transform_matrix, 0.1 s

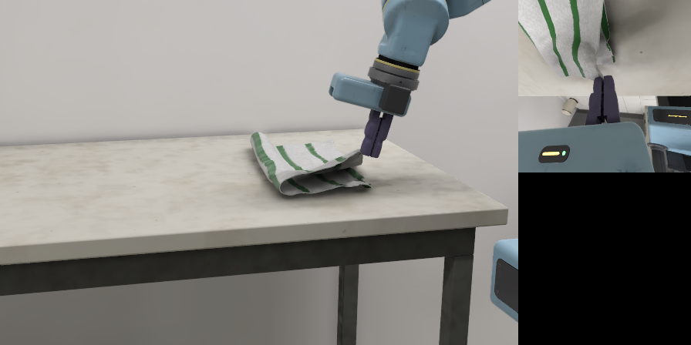R 432 261 916, 5 26 -96, -14 -95 -26, 1. Camera -650 718 1188, 93 -25 -26, -26 -97 1
matrix: 0.989 -0.143 0.045 0.432 -0.150 -0.954 0.259 0.261 0.006 -0.263 -0.965 0.916; gripper: 0.001

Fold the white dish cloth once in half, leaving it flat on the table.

matrix: 0.993 -0.109 0.047 0.429 -0.119 -0.932 0.343 0.257 0.006 -0.346 -0.938 0.896; gripper: 0.000
